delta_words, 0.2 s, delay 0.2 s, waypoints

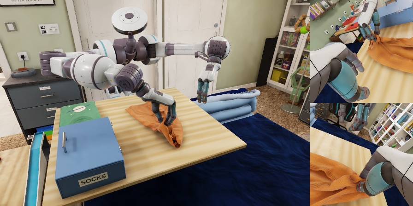R 34 456 704, 9 100 -1, 99 -9 -4, 0, tips 19 46 154, 25 66 155, 4 61 155. L 228 414 848, -4 100 -8, 40 9 91, 45, tips 21 -25 153, 30 -91 154, 6 -91 154. Base. Camera 1407, -1 46 89, 100 2 0

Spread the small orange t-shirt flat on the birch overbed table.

R left 10 down 25 near 10 tipaway 0t506534487i504479491m503490495 L right 1 open 1t501500500i499500501m500499500 B500500500
